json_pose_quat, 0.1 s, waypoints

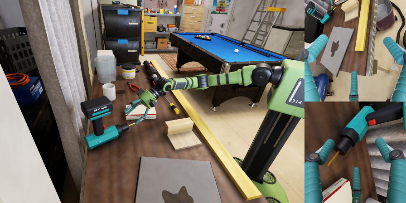R 520 -706 96, 76 -37 -53, 53 -12 84, 81. L 495 35 280, -19 -85 -49, -92 33 -22, 102. Camera 1042 -301 581, -75 -41 -52, -51 86 5
{"right": {"position": [0.520, -0.706, 0.096], "rotation": [0.426, 0.711, 0.509, 0.233], "gripper": 0.081}, "left": {"position": [0.495, 0.035, 0.280], "rotation": [0.349, 0.452, -0.736, 0.363], "gripper": 0.102}}

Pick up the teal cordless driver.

{"right": {"position": [0.523, -0.706, 0.090], "rotation": [0.427, 0.711, 0.508, 0.234]}, "left": {"position": [0.495, 0.035, 0.281], "rotation": [0.350, 0.452, -0.736, 0.363]}}
